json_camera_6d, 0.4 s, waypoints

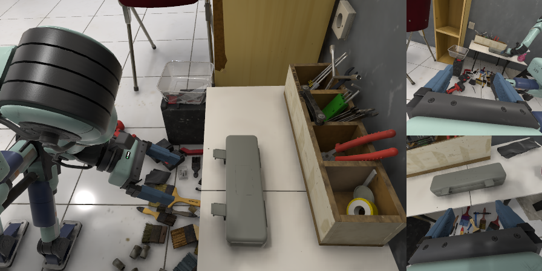R -73 94 612, 85 38 37, -5 75 -66, 94. L -685 -258 802, 99 12 9, -2 68 -73, 94. Camera 933, -6 -67 -74
{"right": {"position": [-0.073, 0.094, 0.612], "rotation": [0.528, -0.544, -0.653, -0.052, 0.746, -0.664], "gripper": 0.094}, "left": {"position": [-0.685, -0.258, 0.802], "rotation": [0.146, -0.722, -0.676, -0.020, 0.681, -0.732], "gripper": 0.094}}

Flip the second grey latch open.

{"done": true}
